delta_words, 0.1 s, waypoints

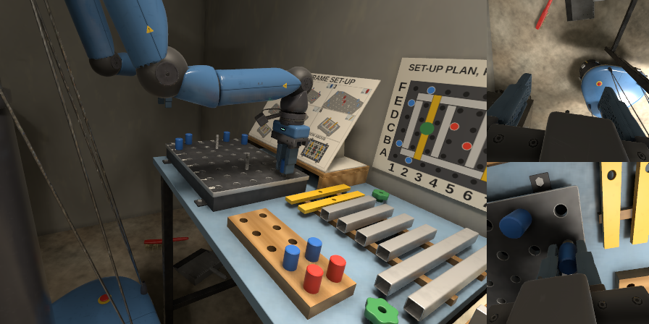R 137 252 677, 0 100 0, 51 0 -86, 24. L -350 199 1250, 0 100 0, 55 0 -83, 94. Base. Camera 331, 3 34 94, 100 -9 0

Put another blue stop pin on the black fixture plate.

R down 10 near 1 tipaway 0 close 11 L right 0 B500500500
